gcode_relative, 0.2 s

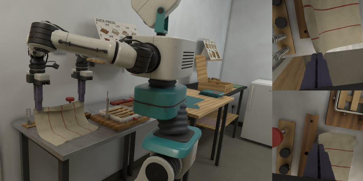R 492 49 132, -1 1 -100, -99 16 1, 2. L 533 287 132, 0 0 -100, -99 16 0, 2. Base. Camera -313 898 450, 47 -86 -21, -87 -49 7

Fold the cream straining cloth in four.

T1 G91 G1 X-14.1 Y3.7 Z-23.5 A0.0 B0.1 C2.2 S1.2
T2 G91 G1 X-23.4 Y3.7 Z-24.3 A0.1 B0.0 C2.3 S0.0
